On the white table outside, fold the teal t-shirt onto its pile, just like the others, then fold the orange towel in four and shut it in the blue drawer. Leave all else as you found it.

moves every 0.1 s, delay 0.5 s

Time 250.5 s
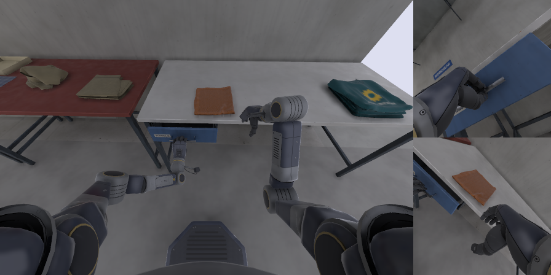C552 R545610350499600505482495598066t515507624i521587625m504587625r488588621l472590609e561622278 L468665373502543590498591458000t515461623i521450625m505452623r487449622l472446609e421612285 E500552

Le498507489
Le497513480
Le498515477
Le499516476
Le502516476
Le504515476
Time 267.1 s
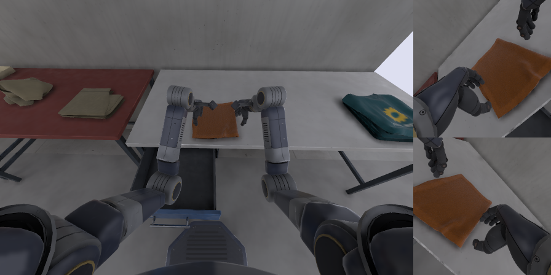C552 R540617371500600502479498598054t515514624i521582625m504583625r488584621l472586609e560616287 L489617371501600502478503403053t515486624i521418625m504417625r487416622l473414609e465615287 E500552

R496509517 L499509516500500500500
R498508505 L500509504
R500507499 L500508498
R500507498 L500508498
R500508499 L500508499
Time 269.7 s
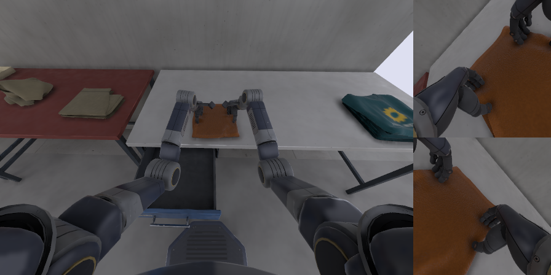C552 R536635394500600501476499597052t515512625i521579625m504579625r488578621l472579609e557609297 L489635393501600501479501402050t515486624i521421625m504422625r487422622l473421609e464608295 E500552

Rt500506500i500494500m500495500r500496500l500495500 L499505498t500495500i500505500m500504501r500506500l500505500
Rt500506500i500494500m500495500r500496500l500495500 Lt500495500i500505500m500504501r500506500l500505500
Rt500507500i500494500m500495500r500496500l500495500 Lt500495500i500505500m500504500r500506500l500505500
Rt500507500i500494500m500495500r500496500l500495500 Lt501495500i500505500m500505500r500506500l500505500
Rt501507500i500493500m500495500r500496500l500495500 Lt501494500i500506500m500505500r500506499l500505500
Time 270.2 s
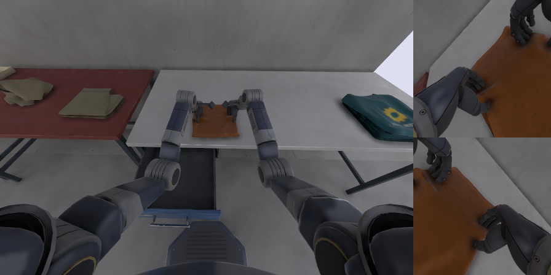C552 R536635394500600501476499597041t515516625i521572626m504572625r488571621l472571609e557609297 L490635392501600501479501402039t515482624i521428625m504429625r487430622l473429609e464608295 E500552

Rt501508499i500493499m500495500r500496500l501495500 Lt501494500i500506500m500505500r500506499l500505500
Rt501508499i500492499m500495500r500496500l501495500 Lt500494500i500506500m500505500r500506500l500505500
Rt500507500i500493500m500495500r500496500l500495500 Lt500493500i500507500m500505500r500505500l500505500
Rt500506500i500494500m500495500r500496500l500495500 Lt500493499i500507499m500505500r500505500l500505500
Rt500507500i499492500m500494500r500496500l500495500 Lt500492499i500508499m500505500r500506500l500505500
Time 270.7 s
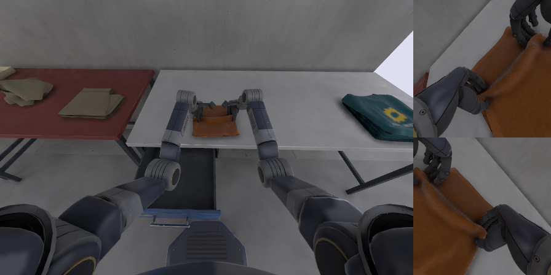C552 R536635394500600501476499597028t514522625i521565626m504565625r488565621l472563609e557608297 L490635392501600501479501402028t514477625i521434626m504434625r487440622l472437609e464608295 E500552

Rt500509499i499491498m500494499r500496500l500495500 Lt500491499i499508499m500505500r500505500l500505500
Rt500504499i499496499m500493499r500496500l500496500 Lt500497500i499504500m500505500l501505500
Rm500493499r500496500 Lt500497499i499501499m500506499
Ri500498499m500495499r500495500 Lm500507499
Rt502522494i499488496m500495497r500492500 Lt500493499i500504499m500502499
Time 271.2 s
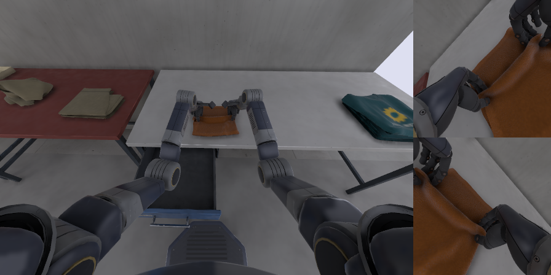C552 R535635394500600501476499597014t515529625i522558627m504559626r488559621l472555609e557609297 L490635392501600501479501402016t515472625i522441626m504441625r487448622l472445609e464608295 E500552

Rt504537486i499480492m501492495 Lt502478494i499512496m500505497l500499500
Rt506546476i498475487m501489493 Lt504464486i499520492m500509495
Rt506545476i500474487m501488493 Lt506455477i498525488m500513493
Rr501493497
Li502525488l500501500
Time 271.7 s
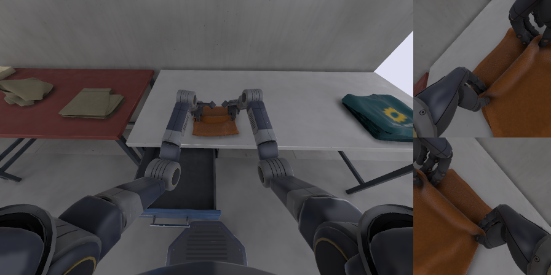C552 R535635394500600501476499597011t515529625i521555626m504554627r488553622l472549609e557608297 L490635393501600501479501402012t515472625i521444626m504446626r487452622l473451609e464608295 E500552

Ri499473487 Li499526488
Rm501487494 Lt506458477m503512494
Lm503512494
Ri498472487 Lt505457477i497526487m503513494
Rt505544477
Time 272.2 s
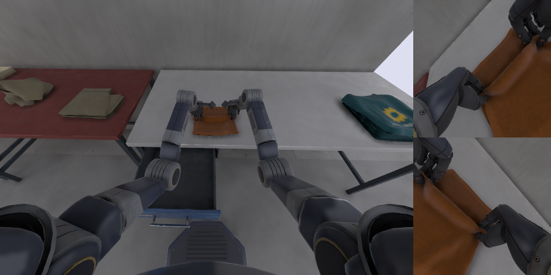C552 R535635394500600501476499597005t515534625i520554626m504553625r487548622l472549609e557608297 L490635393501600501479501402004t514466624i519446626m502446625r487452622l473450609e464608295 E500552

Rm504488494
Rt505545476i497472486
Rm503487493
hold
hold
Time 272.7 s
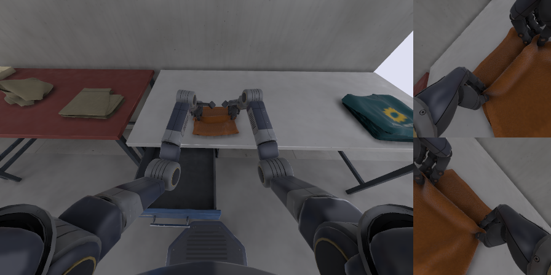C552 R535635394500600501476499597004t516534625i521554627m501552625r487545621l472549609e557608297 L490635393501600501479501402004t516466625i522447626m504447625r487452622l473451609e464608295 E500552

hold
hold
hold
hold
hold
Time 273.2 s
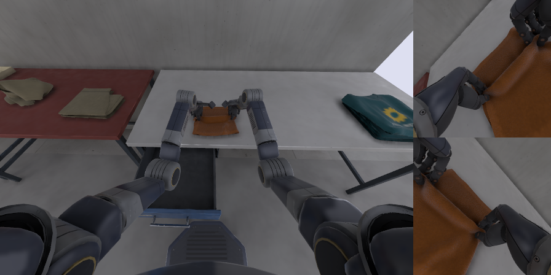C552 R536635394500600501476499597004t517535625i522554627m504552626r487544621l472549609e557608297 L490635393501600501479501402003t517465625i522447626m507447626r487452622l473451609e464608295 E500552

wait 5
R502502498 L499502498
R501497498 L499497498
R501493498 L499494499
R501490498500499500500 L499490499500499501500
R501487498 L499487498
R501487498 L499487498
R501488499 L499488499t504458477
R500488500 L499488500
R500485499 L499486499
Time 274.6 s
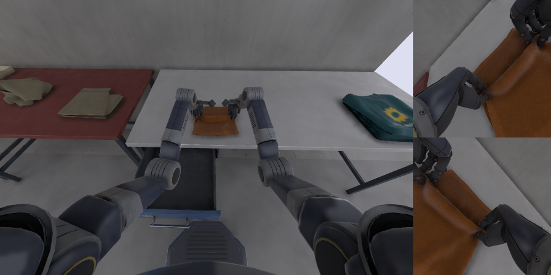C552 R536633393500600500476500597003t517535625i522554627m503553626r488544620l472549609e557608296 L490633392500600500479500402003t517465625i522447626m507447626r487452622l473451609e464607295 E500552

R500483497 L498483498
R500482497 L498482497
R500481497 L498481498
R499481497 L498482498
R499482497 L498482498
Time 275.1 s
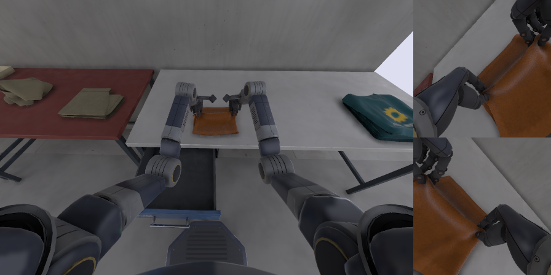C552 R536626393500600500475500597003t517535625i522554627m503553626r488544620l472549609e557606298 L490626392500600500480500402003t517465625i522447626m507447626r487452622l473451609e465605296 E500552

R500481497 L498482498
R500481498500501500500 L498481498499501500500
R499482497 L498481498
R499481497 L498482497
R500481497 L498482497
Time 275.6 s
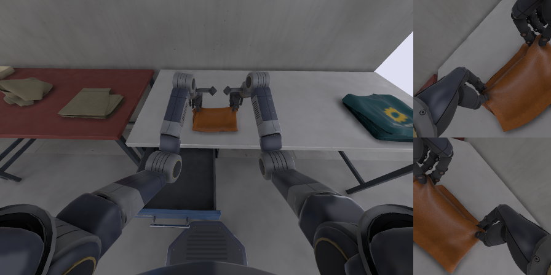C552 R535617392500600500475500597003t517535625i522554627m503553626r488544620l472549609e557603300 L489617391500600500480500402003t517465625i522447626m507447626r487452622l473451609e466602299 E500552

R500481497 L498482498
R500482497 L498481498
R500483497 L498483498500501500500
R500489498 L498490498
hold
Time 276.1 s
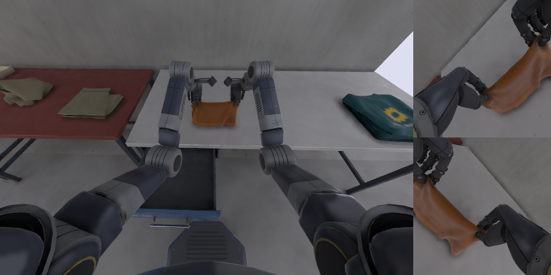C552 R535607391500600500476500597003t517535625i522554627m503553626r488544620l472549609e557599303 L489607390500600500479500402003t517465625i522447626m507447626r487452622l473451609e466598302 E500552

L499499499
hold
R500499499
hold
hold
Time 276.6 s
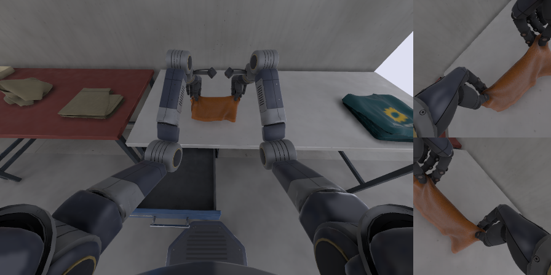C552 R535599390500600500476500597003t517535625i522554627m503553626r488544620l472549609e556595306 L488599390500600500478500402003t517465625i522447626m507447626r487452622l473451609e467594304 E500552

hold
hold
hold
hold
hold
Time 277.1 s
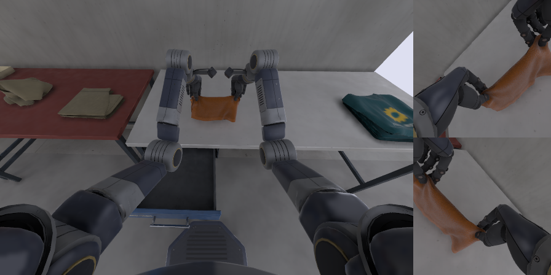C552 R535599390500600500476500597003t517535625i522554627m503553626r488544620l472549609e556595306 L488599390500600500478500402003t517465625i522447626m507447626r487452622l473451609e467594304 E500552

hold
hold
hold
hold
hold
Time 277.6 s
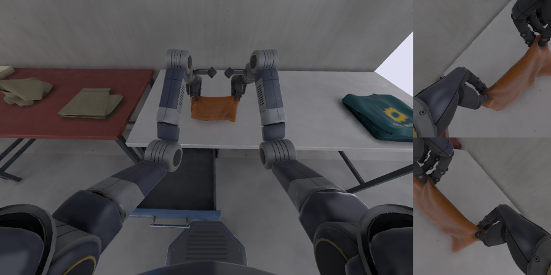C552 R535599390500600500476500597003t517535625i522554627m503553626r488544620l472549609e556595306 L488599390500600500478500402003t517465625i522447626m507447626r487452622l473451609e467594304 E500552

hold
hold
hold
hold
hold
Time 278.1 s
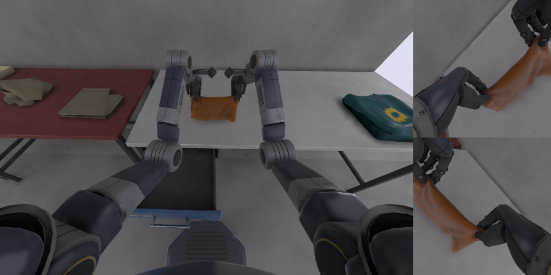C552 R535599390500600500476500597003t517535625i522554627m503553626r488544620l472549609e556595306 L488599390500600500478500402003t517465625i522447626m507447626r487452622l473451609e467594304 E500552

hold
hold
hold
hold
hold
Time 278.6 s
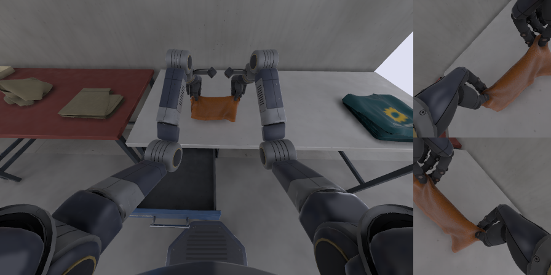C552 R535599390500600500476500597003t517535625i522554627m503553626r488544620l472549609e556595306 L488599390500600500478500402003t517465625i522447626m507447626r487452622l473451609e467594304 E500552

hold
hold
hold
B499501500
B495508500
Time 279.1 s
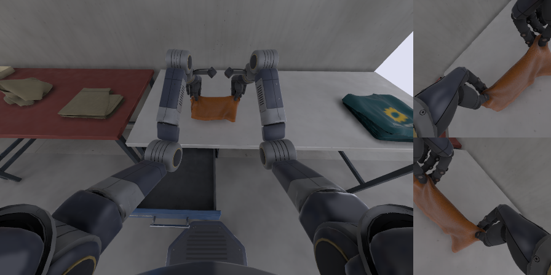C552 R535599390500600500476500597003t517535625i522554627m503553626r488544620l472549609e556595306 L488599390500600500478500402003t517465625i522447626m507447626r487452622l473451609e467594304 E500552

B487519500
B479531500
R495496496 B473540500
B470546500
B469547500
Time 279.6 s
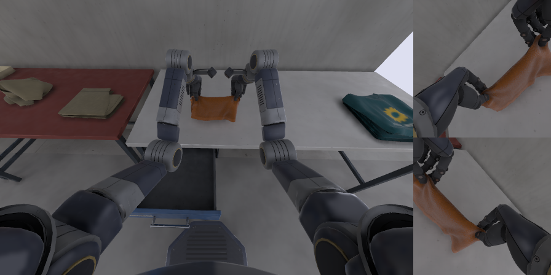C552 R534600390499600500476500597003t517535625i522554627m503553626r488544620l472549609e556595305 L488599390500600500478500402003t517465625i522447626m507447626r487452622l473451609e466593304 E500552

B471544500
R503501501500501500500 B475536500
B482527500
B490515500
hold
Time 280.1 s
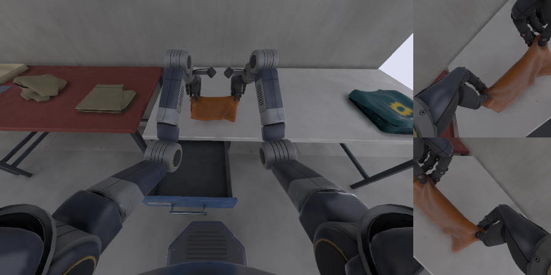C552 R534599390500600500476500597003t517535625i522554627m503553626r488544620l472549609e559595308 L488599390500600500478500402003t517465625i522447626m507447626r487452622l473451609e469594306 E500552

hold
hold
hold
hold
hold
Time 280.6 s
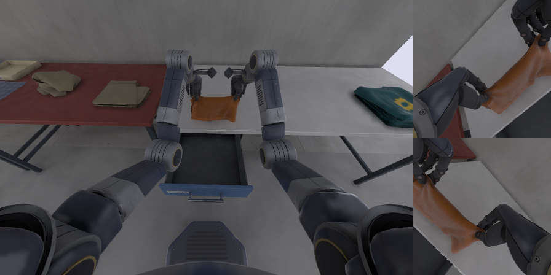C552 R535599391500600500477500597003t517535625i522554627m503553626r488544620l472549609e558595307 L489599390500600500478500402003t517465625i522447626m507447626r487452622l473451609e468593305 E500552

hold
hold
hold
hold
R499499498
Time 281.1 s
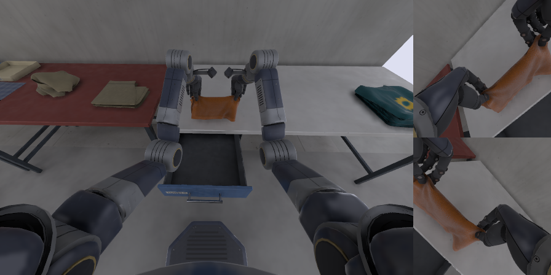C552 R535599390500600500477500597003t517535625i522554627m503553626r488544620l472549609e556595306 L489599390500600500478500402003t517465625i522447626m507447626r487452622l473451609e467594304 E500552

hold
R500499499
hold
R499500495502500500500 L498500494502500500500
R496501485506500501500 L495501485506500499500
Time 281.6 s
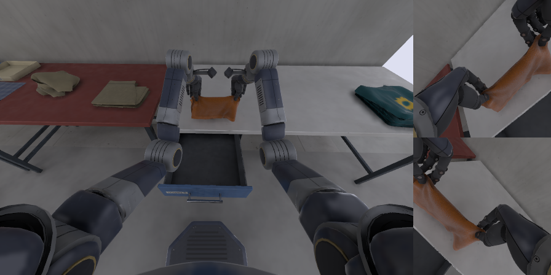C552 R534600390500600500477500597003t517535625i522554627m503553626r488544620l472549609e556595305 L488599390500600500478500402003t517465625i522447626m507447626r487452622l473451609e467594304 E500552

R493502477508500502500 L492502478508500498500
R492501474509500502500 L491502475509501498500i496527487
R492502475509500502500 L491502476509501498500
R492503476509501502500 L491503477509500498500
R493503476509500502500 L491503477509500498500t504458477m498514493
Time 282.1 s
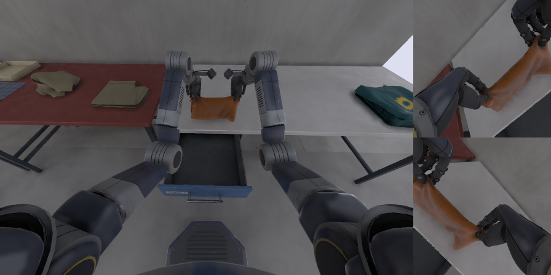C552 R534600389500600503477497597003t517535625i522554627m503553626r488544620l472549609e556596305 L488600388500600502479502402003t517464624i522447626m507447626r487452622l473451609e466595303 E500552

R492502476508500502500 L491502476509501498500
R492502476508500502500 L491502476508501498500
R492503476509500502500 L490503477508500498500
R493503476509500502500 L491503477509500498500
R493503476509500502500 L491503476509500498500
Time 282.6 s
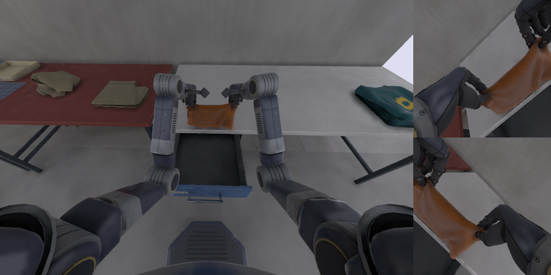C552 R529601377496598520478479595003t517536625i522555627m503553627r488544620l472549609e556611293 L483601376504598520479521405003t517464624i522446627m507447626r487452622l473451609e463611291 E500552

R494505480508500502500 L493506480508500498500
R497511488507500502500 L496511489507500498500
R499515494506500502500 L498515495506500499500
R501517497506500502500 L500517496506500499500
R501517497506500501500 L500517496506501499500
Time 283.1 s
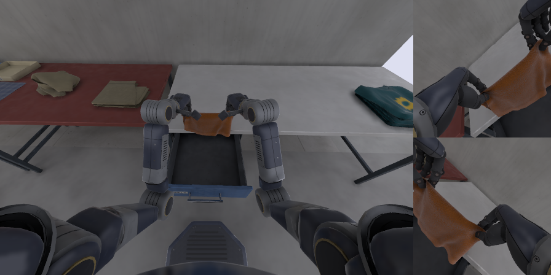C552 R525603364492593537479462590003t516537625i522555627m503554627r488544620l472549609e555623278 L479603364509593537479538410002t517463624i522446627m509446627r487452622l473451609e458623276 E500552

R500517496506500501500 L500517496506501499500m496515492
R500517495506500501500 L499517496506500498500
R501517496506500501500 L499517496506500498500
R500517496506500502500 L499517496506500499500
R500517496506501502500 L500517496506500499500i496528486
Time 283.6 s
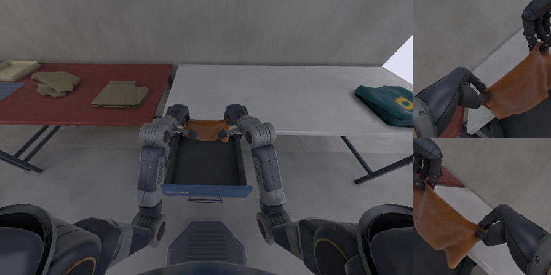C552 R524610360489587548481450585002t516537624i522555627m503554627r488544620l472549609e555630261 L477610360511587548480550415002t517463624i522446627m509446627r487452622l473451609e453630259 E500552

R501513497505501501500 L500513497504500499500
R500506498 L500506498502500499500
hold
Rr501499499
hold
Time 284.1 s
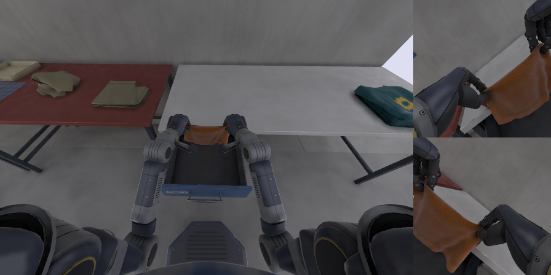C552 R524619359487581558482441579002t516537624i522555627m503554627r488543620l472549609e554633246 L477619359514581558481559422002t517463624i522446627m509446627r487452622l473451609e449633245 E500552

hold
hold
hold
hold
hold
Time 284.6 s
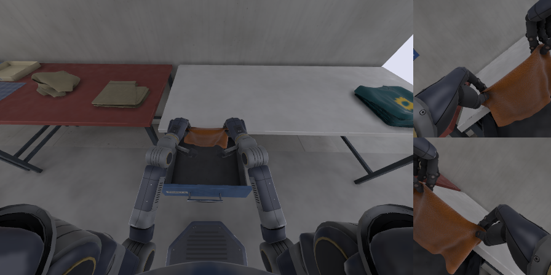C552 R524622359487579560483439577002t516537624i522555627m503554627r488543620l472549609e554633241 L477622359514579560482562423002t517463624i522446627m509446627r487452622l473451609e448633241 E500552

hold
hold
hold
hold
hold
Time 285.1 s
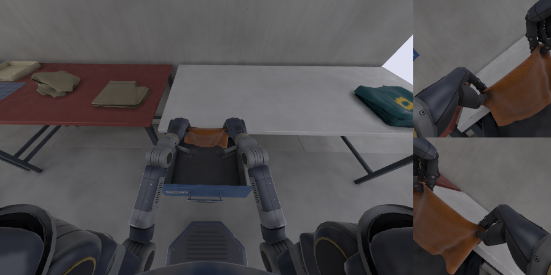C552 R524622359487579560483439577002t516537624i522555627m503554627r488544620l472549609e554633241 L477622359514579560482561423002t517463624i522446627m509446627r487452622l473451609e448633241 E500552

hold
hold
hold
hold
R500504495502500501500 L499504495502500500500
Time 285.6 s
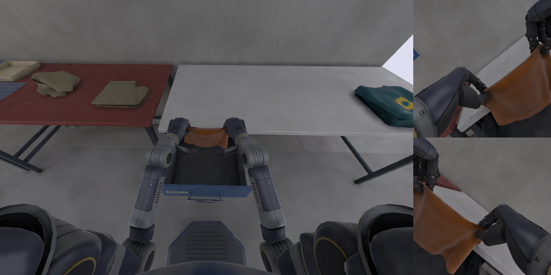C552 R524622359487579560483439577002t516537624i522555627m503554627r488544620l472549609e554633241 L477622359514579560482561423002t517463624i522446627m509446627r487452622l473451609e448633241 E500552

R499509490504500501500 L499509490504500499500
R499511488505500501500 L499511488505500499500
R499511489505500501500 L499511489505500499500
R500513494504500501500 L499513493504500499500
R500514498503500501500 L500515498503500499500
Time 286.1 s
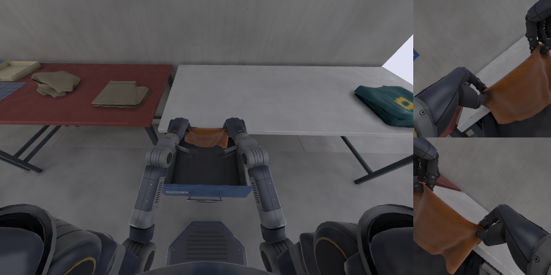C552 R524622358487579560483438577002t516538624i522555627m503554627r488544620l472549609e554633241 L477622359514579560482562423002t517463624i522446627m509446627r487452622l473451609e448633241 E500552

R500515500503500501500 L500515501503500499500
R501515500503500500500 L500515500503500500500
R501515500503500500500 L500514500503500500500
R500514501503500501500 L500513501503500499500
R500510504503500501500 L500510504503500499500
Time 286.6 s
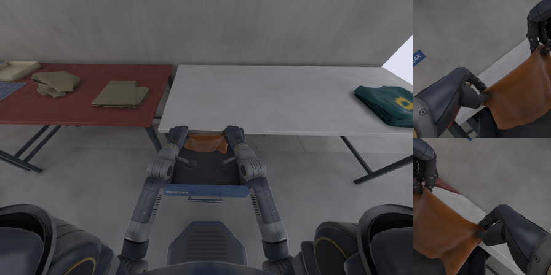C552 R523629354485573566484432572002t516538624i522555627m503554627r488544620l472549609e553632230 L477629354516573566483568428002t517462624i522445627m509445627r487452622l473451609e444632231 E500552

R500505508 L500506508
R501502511502500500500 L500503510502500500500
R500502511 L500502511502500500500
R500503510502500501500 L500503510502500500500
R501504508 L500503508
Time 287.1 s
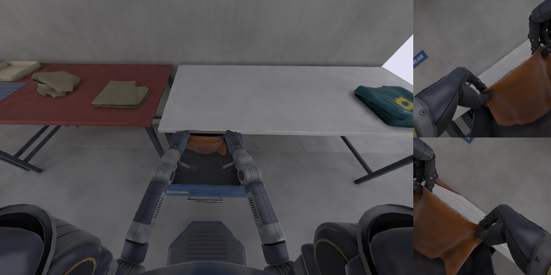C552 R523637355484570570485428568002t516538624i522555627m503554627r488544620l472549609e553632227 L477637356517570570484572432002t517462624i522445627m509445627r487452622l473451609e443632228 E500552

R500507496500500500500 L500506497
R500509485499500499500 L500509485499500500500
R499510479498500499500 L499511479498500500500
R499511479498500500500 L500511479498500500500
R500511483496500499500 L500511483495500501500
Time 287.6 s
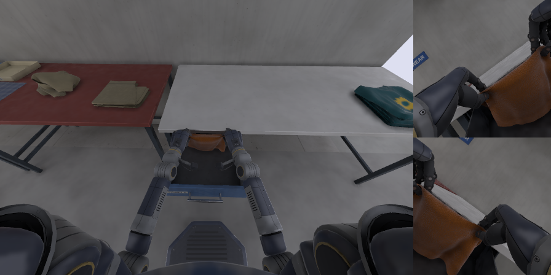C552 R523639361483567572485426566002t516538624i522555627m503554627r488544620l472549609e553632232 L477639361517567572484574434002t517462624i522445627m509445627r487452622l473451609e445632233 E500552

R500510487493500498500 L500510487493500502500
R500510488492500498500 L500510487492500502500
R500510488492500499500 L500510487492500502500
R499510487492500499500 L500510487492500502500
R499509487492500498500 L500510487492500502500
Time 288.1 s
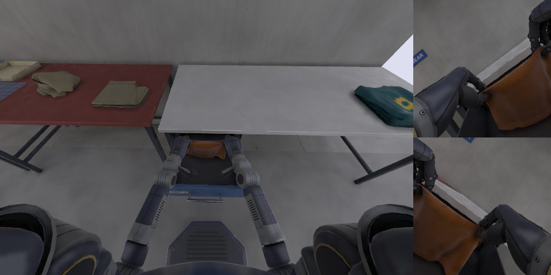C552 R523645353484570570484428568002t517538624i522555627m503554627r488544620l472549609e554631226 L477645354517570569484571432002t517462624i522445627m509445627r487452622l473451609e443631227 E500552

R500510487491500497500 L500510487491500502500
R500512487489500497500 L500511487489500502500e496500499
R500512487489500498500 L500512487489500503500
R500512487489500498500 L500512487489500503500
R499512487489500497500 L500512487489500503500
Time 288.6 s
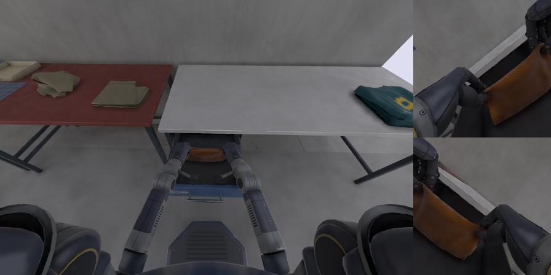C552 R523651346486580558482440578002t517538624i522555627m503554627r489543620l472549609e551630221 L476652346514580558482560422002t517462624i522446627m509446627r487452622l473451609e444630222 E500552

R500512488489500497500 L500512488489500503500
R500511489490500498500 L500511489490500502500
R500509490491500498500 L500509490491500502500
R500508491492500498500 L500508491492500502500
R500508491492500498500 L500508491492500502500
